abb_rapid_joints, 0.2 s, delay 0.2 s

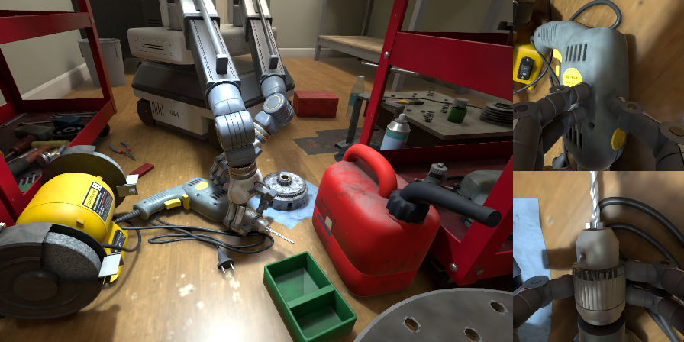R joints 37 66 223 10 -67 53, 544 -492 28, 10 13 -99, -7 -99 -14, 36, tips 0 -26 129, 12 27 130, -12 27 130. L joints -47 65 272 53 -59 -80, 403 -446 70, -32 -65 -69, 4 71 -70, 14, tips 0 16 145, 12 -14 146, -12 -17 147. Torso joints 18. Camera 814 -897 467, -47 72 -52, 83 56 3
T_ROB_R: MoveAbsJ [37.0,66.3,223.0,10.4,-66.7,53.1], vmax, fine, tool0;
T_ROB_R: g_MoveTo 36.2;
T_ROB_R: Set_thumb [0.0,-26.4,129.4];
T_ROB_R: Set_index [11.5,26.8,130.1];
T_ROB_R: Set_middle [-11.5,27.1,130.2];
T_ROB_L: MoveAbsJ [-46.7,65.3,271.5,52.7,-58.6,-79.8], vmax, fine, tool0;
T_ROB_L: g_MoveTo 13.9;
T_ROB_L: Set_thumb [0.0,15.6,145.5];
T_ROB_L: Set_index [11.5,-14.3,146.4];
T_ROB_L: Set_middle [-11.5,-16.6,147.3];
Set_torso [18.4];

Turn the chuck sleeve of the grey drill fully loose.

T_ROB_R: MoveAbsJ [41.5,66.1,259.6,21.6,-77.0,46.8], vmax, fine, tool0;
T_ROB_R: g_MoveTo 21.3;
T_ROB_R: Set_thumb [0.0,-9.2,119.9];
T_ROB_R: Set_index [11.5,10.8,124.2];
T_ROB_R: Set_middle [-11.5,11.2,124.3];
T_ROB_L: MoveAbsJ [-46.7,65.1,272.9,52.2,-58.8,-79.2], vmax, fine, tool0;
T_ROB_L: g_MoveTo 0.0;
T_ROB_L: Set_thumb [0.0,15.3,145.4];
T_ROB_L: Set_index [11.5,-14.6,146.5];
T_ROB_L: Set_middle [-11.5,-0.8,141.3];
